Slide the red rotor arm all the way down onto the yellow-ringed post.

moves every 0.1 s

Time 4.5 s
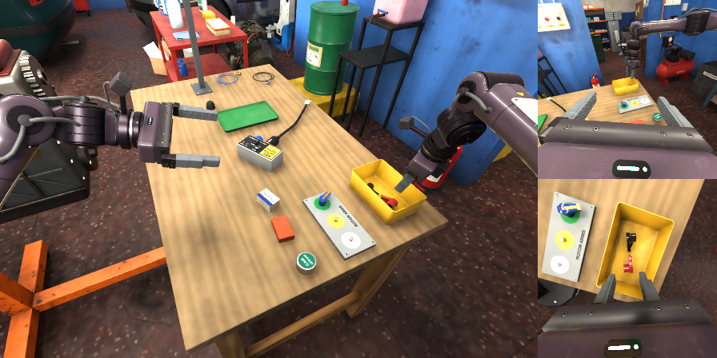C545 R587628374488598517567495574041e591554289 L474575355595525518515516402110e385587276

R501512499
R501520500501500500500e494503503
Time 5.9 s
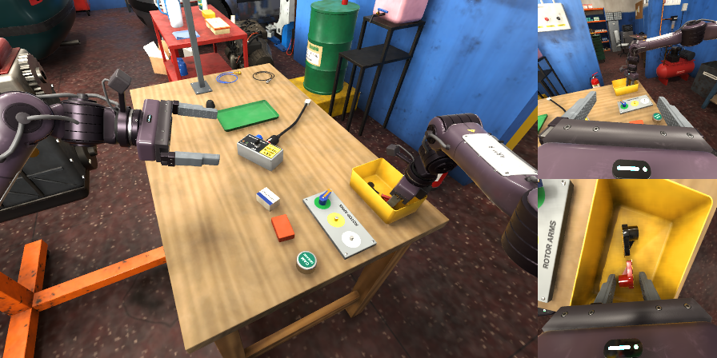C545 R587650376489598518567494574041e582563292 L474574355595525518515516402110e385587276

hold
hold
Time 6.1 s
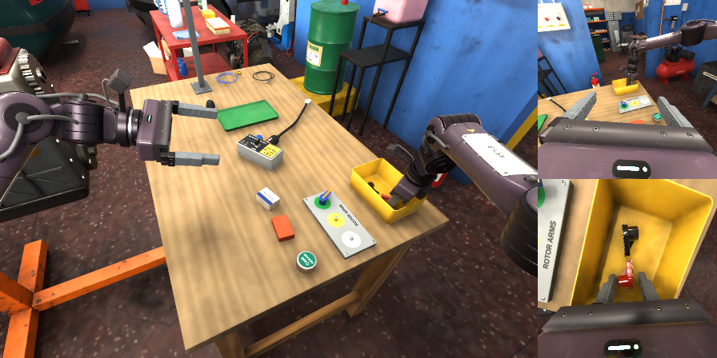C545 R587650376489598518567494574033e582563292 L474574355595525518515516402110e385587276

hold
hold
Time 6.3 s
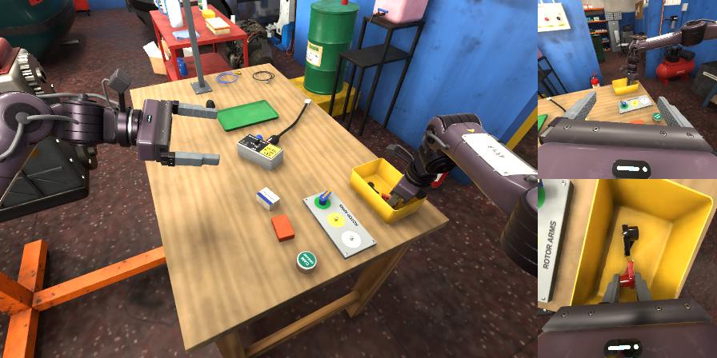C545 R587650376489598518567494574025e582563292 L474574355595525518515516402110e385587276

R500498496
R500493495
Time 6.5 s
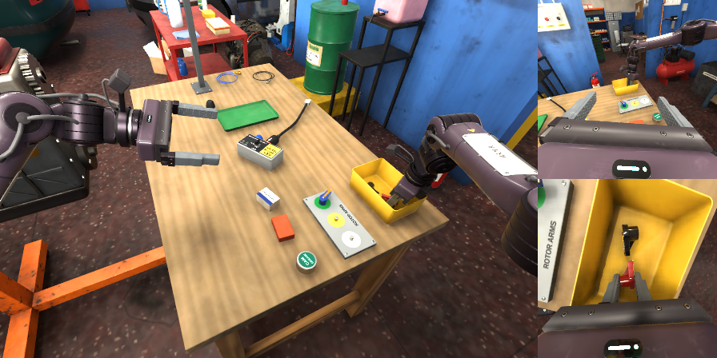C545 R587650376489598518567494574025e582563292 L474574355595525518515516402110e385587276

R500486495
R501477494
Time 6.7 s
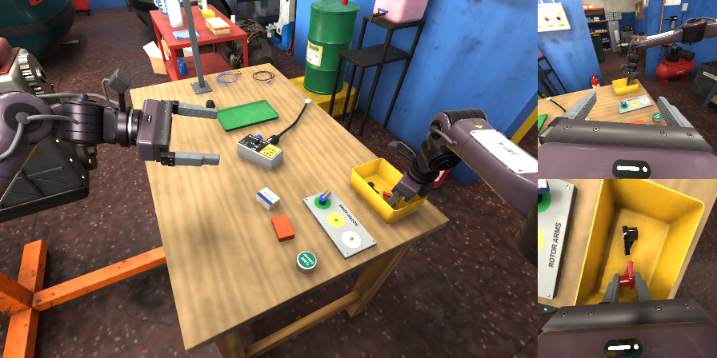C545 R587646376489598519567494574025e585562291 L474574355595525518515516402110e385587276

R502469493
R502466493
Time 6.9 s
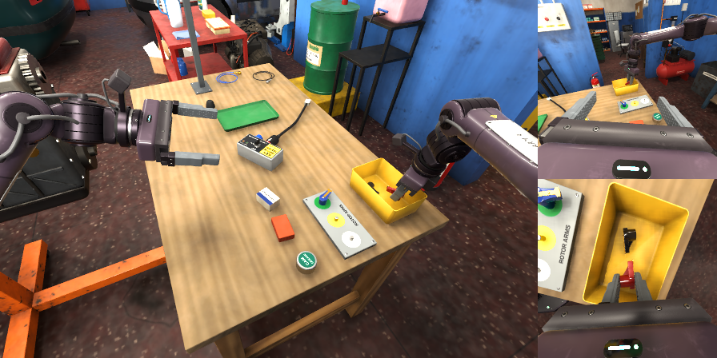C545 R587639375489598519567494574025e589558289 L474574355595525518515516402110e385587276

R502466494
R501472495
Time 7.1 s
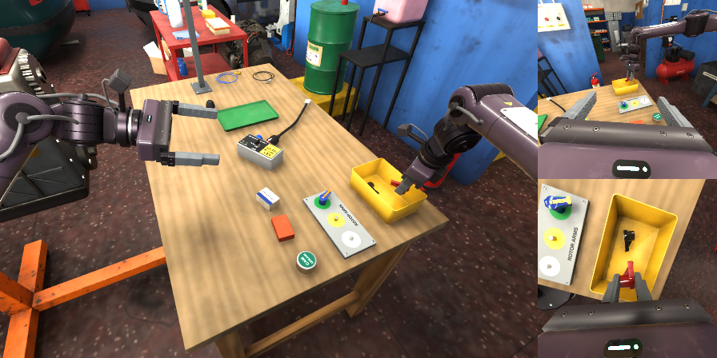C545 R588632374489598519567494574025e592555288 L474574355595525518515516402110e385587277

R501481496
R500491497
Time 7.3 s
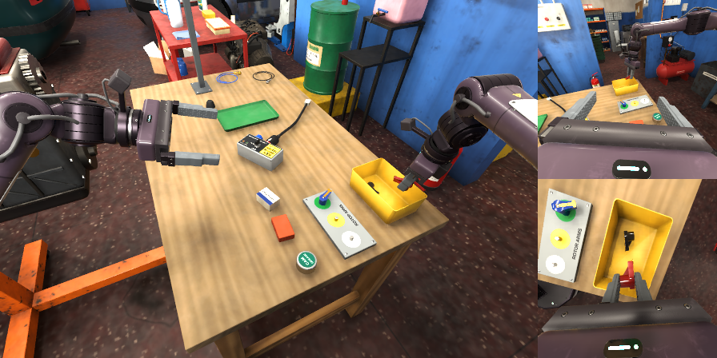C545 R588628374489598519567494574025e593553287 L474574355595525518515516402110e385587277

R500496498
hold
hold
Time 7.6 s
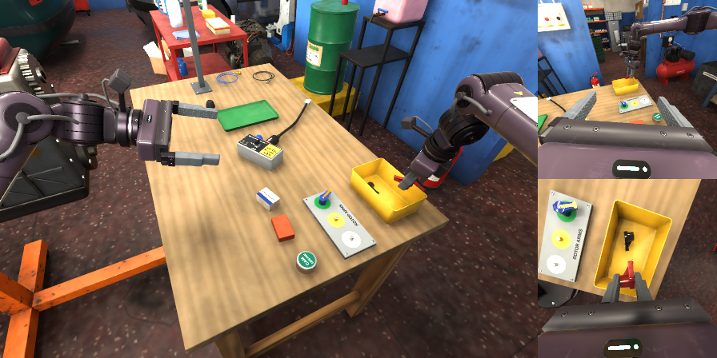C545 R588628374489598518567494574025e593552287 L474574355595525518515516402110e385587276

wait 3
R501500498
hold
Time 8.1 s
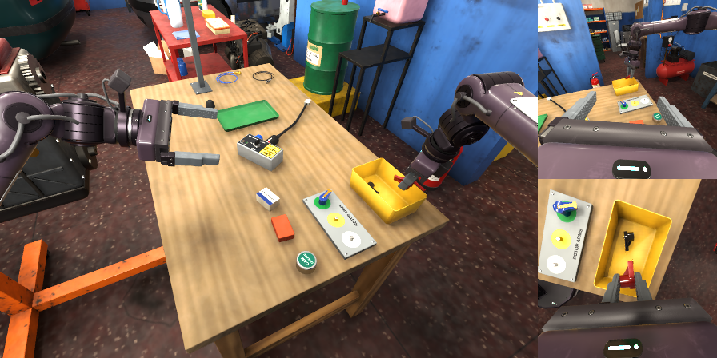C545 R588628374489598518567494574025e593552288 L474574355595525518515516402110e385587276

hold
R494497495504497500500e513499492 L507504499497500501460
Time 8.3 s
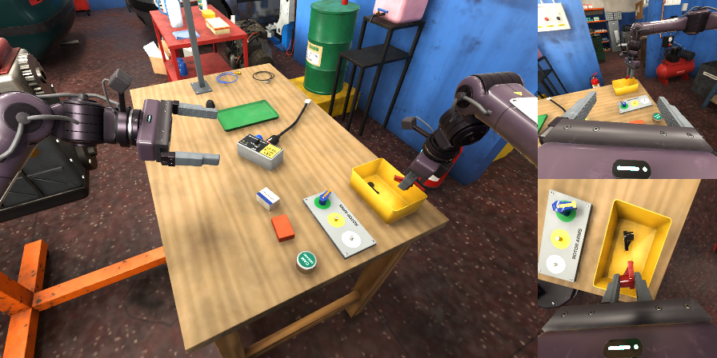C545 R588628374489598518567494574025e593552288 L474574355595525518515516402110e385587276

R488493493508493500500e526498482 L514509501493501503460e507496516
R485490492511490500500 L521513502490502505460e512498526
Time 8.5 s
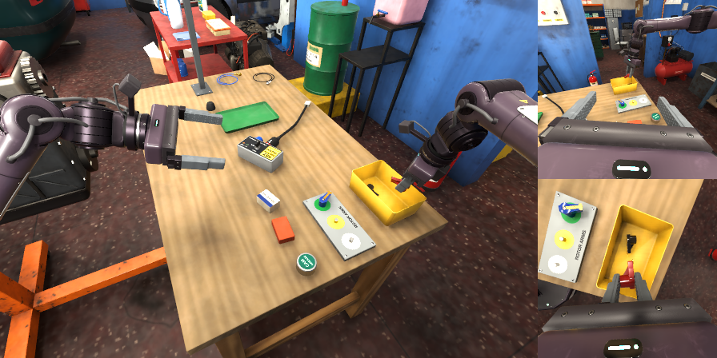C545 R586628373488596524564489576025e600553283 L477578355595527516514511402110e387587279

R482490491512489500500 L526517504486502506500e517498532
R480488492513488500500 L528517505485502507460e517489532
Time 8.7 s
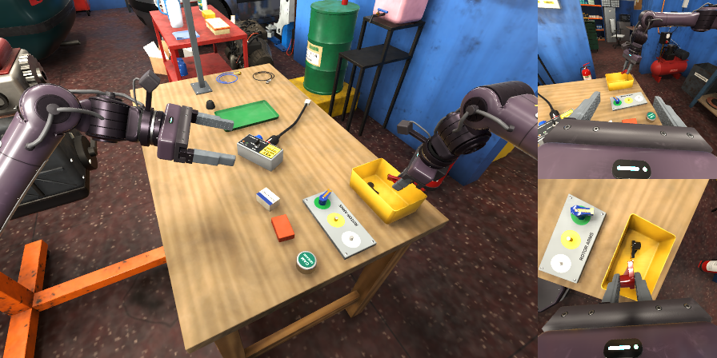C545 R581625372486594531557482580025e606552277 L482580357594533511512501401089e390586285

R479492491512488500500 L529519504485503507460e516485531
R479493491513488500500 L528519504485502507460e518483531
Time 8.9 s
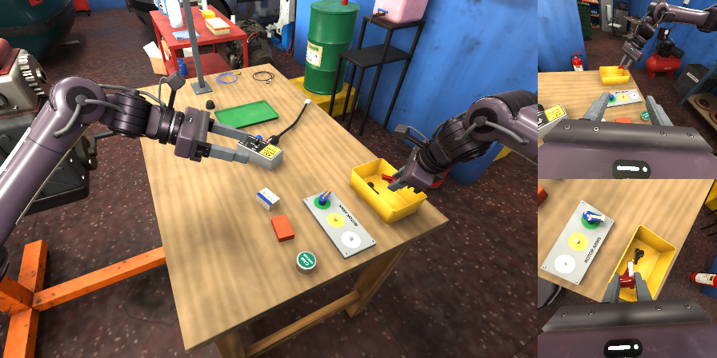C545 R577623370483591539549474583025e611553272 L489585358592539505509490401060e393583292

R479495491513488500500 L528519504485502507470e521484530
R480497491513488500500 L528518504485502507500e524483530
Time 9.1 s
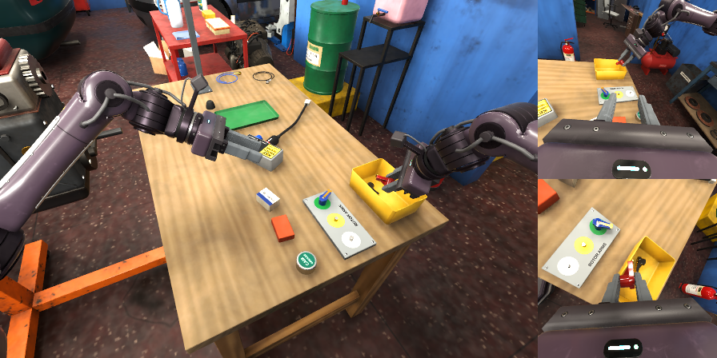C545 R572622368479587546541465584025e615555267 L495589359590544498508478403031e397579298

R479497491513488500500 L528518505484502507500e528482530
R479498491513488499500 L528518505485502507500e531480530
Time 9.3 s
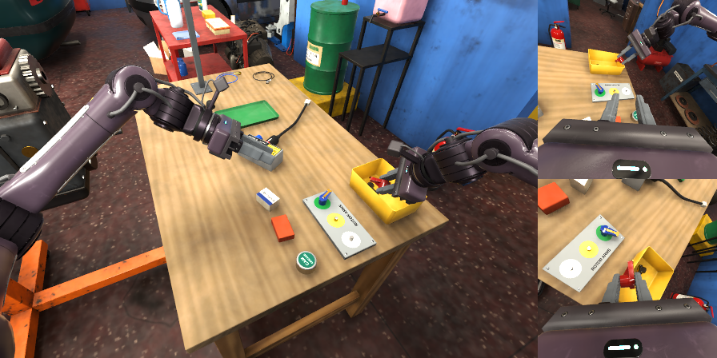C545 R567622366475582552533457584025e617556263 L501593361587548491508467406030e403576304

R479498491513488499500 L528519504485502507500e534480528
R479499490512488500500 L528518503485502507500e537478526
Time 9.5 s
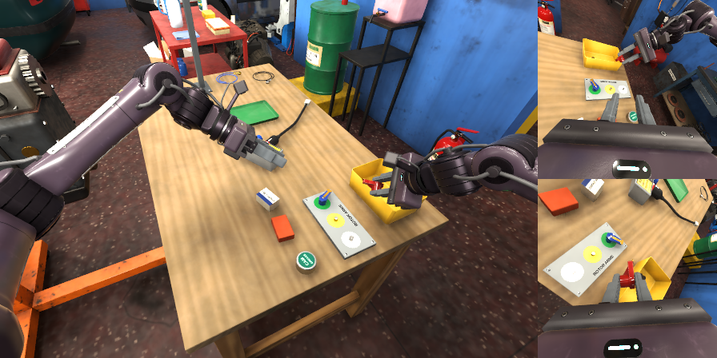C545 R563621364471577557525448582025e619557259 L507598362584551483508456410030e409571310

R479499490512488500500 L529518503485502507500e543477524
R478499490513488500500 L530519503485502507500e550476521
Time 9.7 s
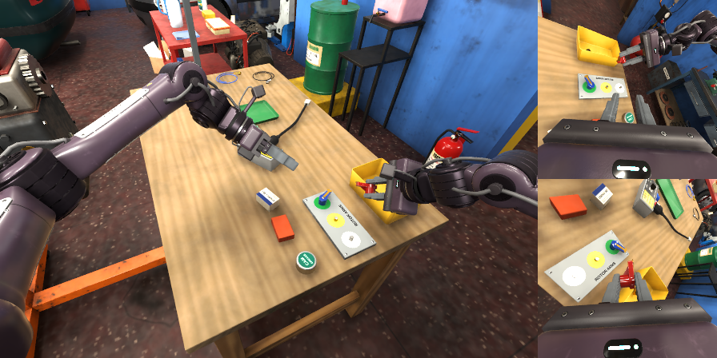C545 R558621362466571561518441579025e621559256 L514602363581553475509446416030e418566315

R478499490513488500500 L531520501486502506500e554478517
R479499490513488500500 L529519497491501504500e543488511
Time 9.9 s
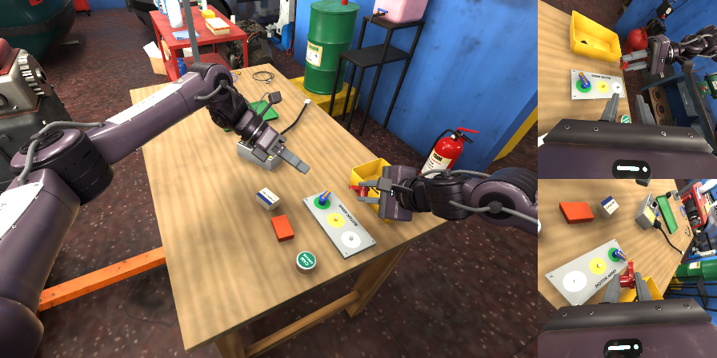C545 R553621361460565565510433574025e622560253 L521607364578553468510437423030e429561319

R479499490513489500500 L526517493495500503500e530497505
R481498491511491500500 L519513491498500501500
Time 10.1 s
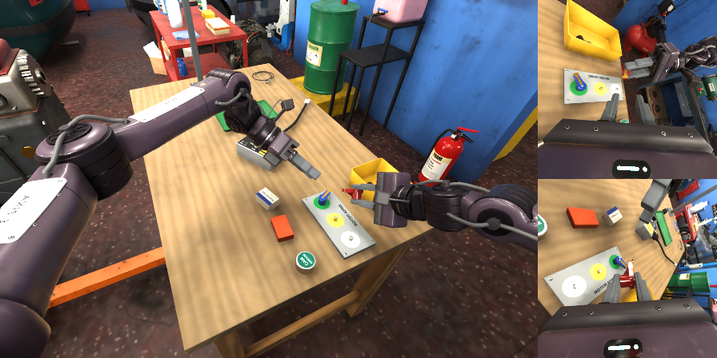C545 R548621358454559567504426567025e622562251 L527611362577553465512434425030e435561320

R485498493508493499500 L512508493
R491499496504496499500 L505505495
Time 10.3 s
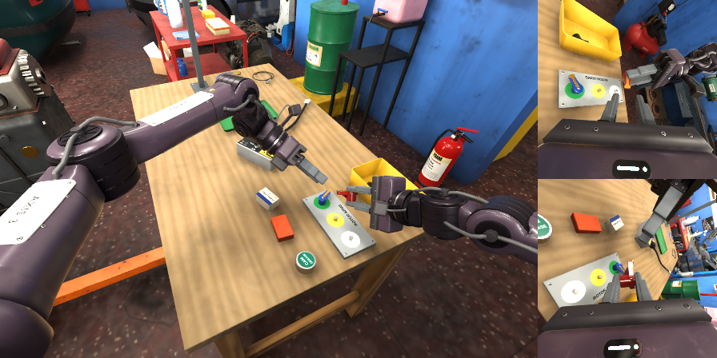C545 R545621357451554568500422563025e622563251 L530612361577553465511434426030e437562320

R496500498502498500500 L501502497
hold
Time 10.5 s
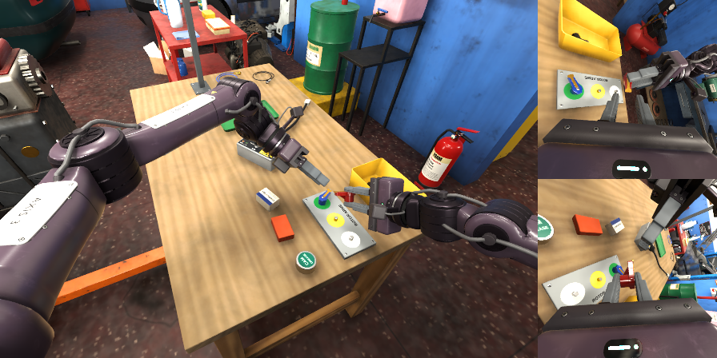C545 R544621357450553568499421561025e623563250 L531613361577553465512434426030e437562320

hold
R500499499
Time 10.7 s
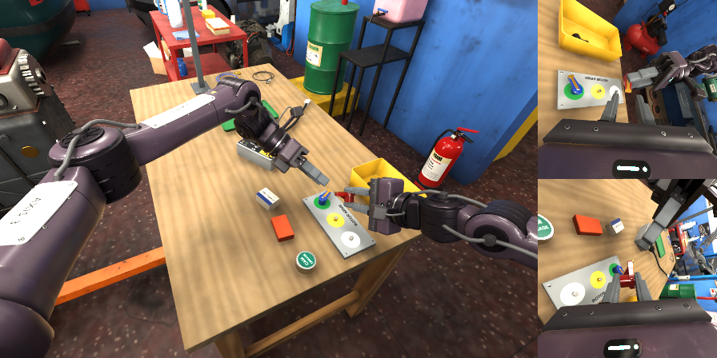C545 R545621357450553568499421561025e623563250 L531613361577553465512434425030e437562320

hold
L498498497
R499498501 L498498496
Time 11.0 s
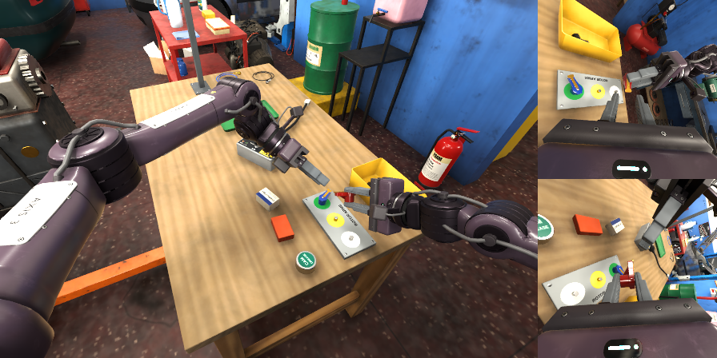C545 R545621357450553568499421561025e623563250 L530613361577553465512434425030e436562320

hold
hold
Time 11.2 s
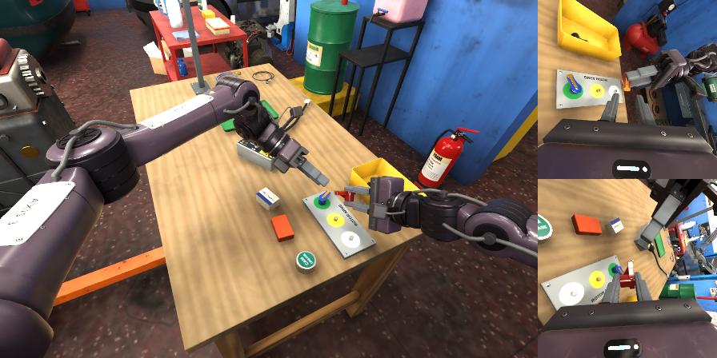C545 R545621357450553568499421561025e623563250 L530613360577553465512434425030e436563320

hold
L505503496501499501500
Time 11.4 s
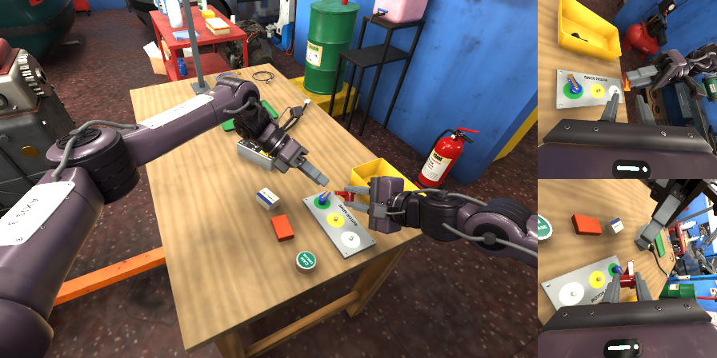C545 R545621357450553568499421561025e623563250 L530613361577553465512434425030e436563320

L512508493502498502500
L515511491502497502500
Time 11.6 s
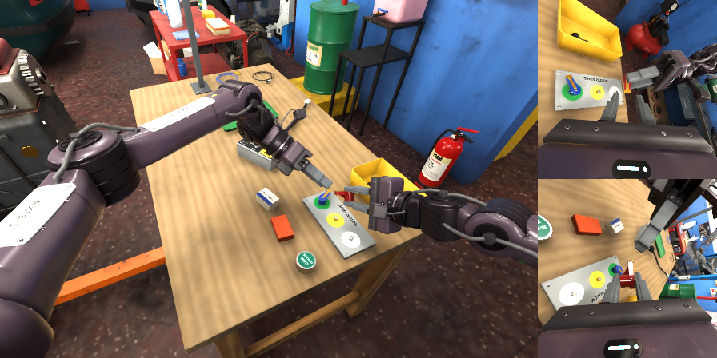C545 R545621357450553568499421561025e623563250 L533615359577555467514436425030e436564320

L515511491501497502500
L512508493
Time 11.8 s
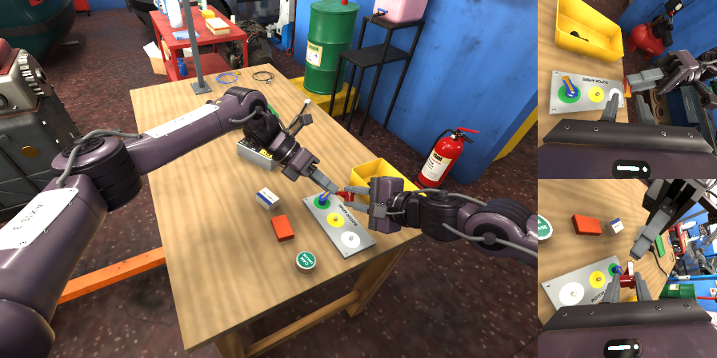C545 R545621357450553568499421561025e623563251 L537617358576557469516436425030e436567319

L508506494
L504503496501500500500
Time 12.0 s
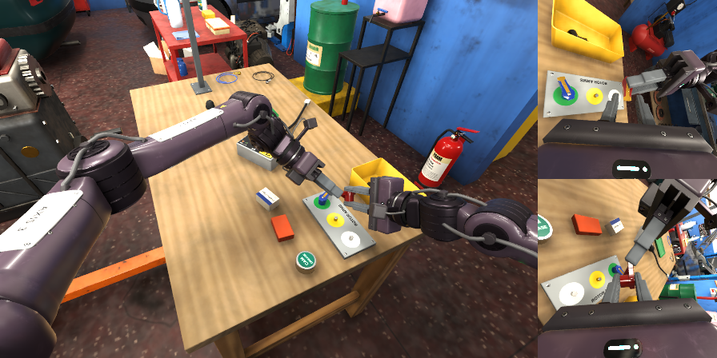C545 R545621357450553568499421561025e622563251 L539619357576557469517436425030e437568319

hold
hold
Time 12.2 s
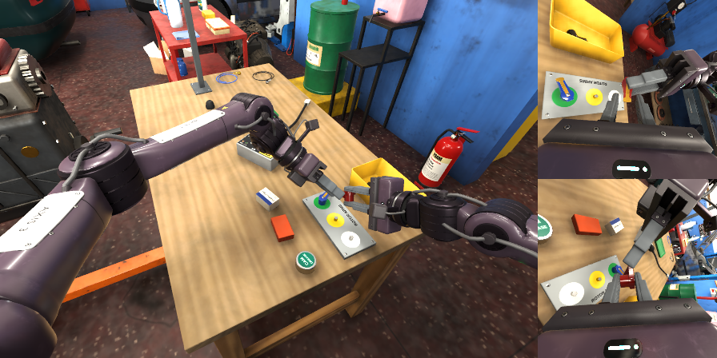C545 R545621357450553568499421561025e622563251 L539619357576557470517437424030e437568319

L499499499500500500470
hold
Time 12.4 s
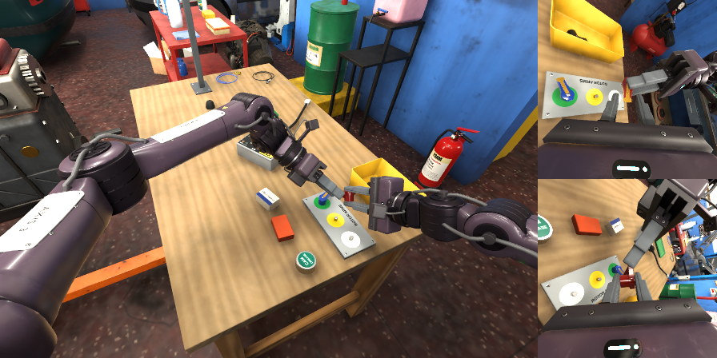C545 R545621357450553568499421561025e623563251 L539619357576557470517437424030e438568319

hold
hold
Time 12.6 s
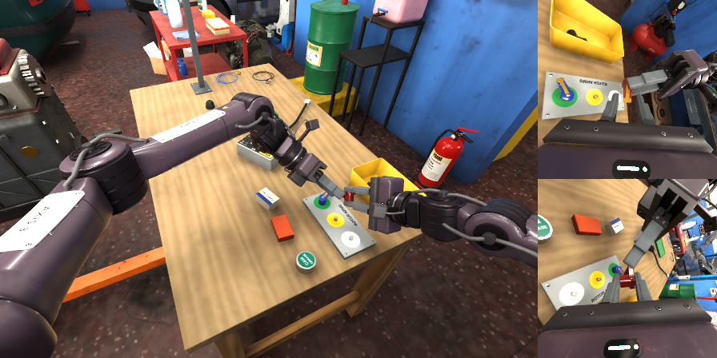C545 R545621357450553568499421561025e622563251 L539619357576557470517437424026e438568319

hold
hold
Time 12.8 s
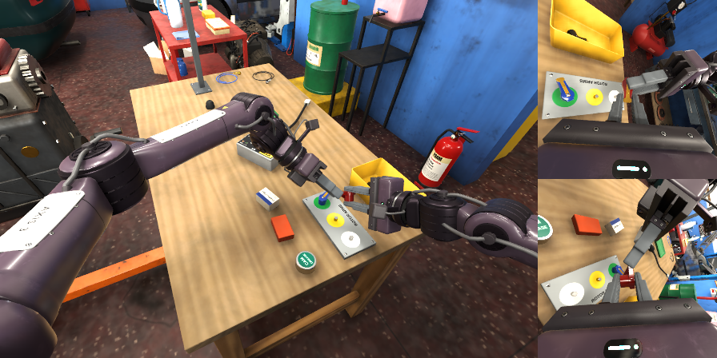C545 R544621357450553568499421561025e622563251 L539619357576557470517437424014e438568319

R499499499500500500517
hold
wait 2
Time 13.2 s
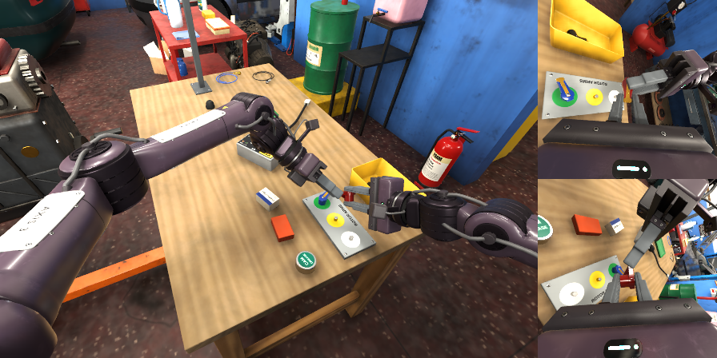C545 R544621357450553568499421561026e622563251 L539619357576557470517437424014e438568319

hold
hold
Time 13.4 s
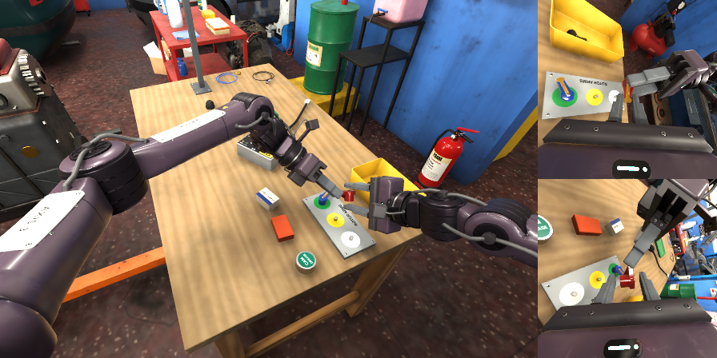C545 R544621357450553568499421561042e622563251 L539619357576557470517437424014e438568319

R500499498
R502497495
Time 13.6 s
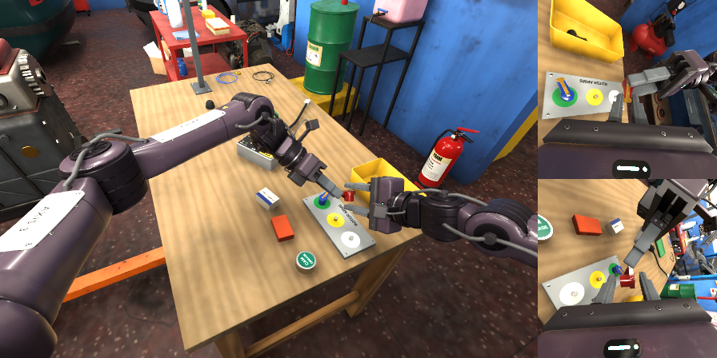C545 R545621357450553568499421561042e623563250 L539619357576557470517437424014e438568319

R505493491 L498500498501500500500
R510487485 L498502498505498500500
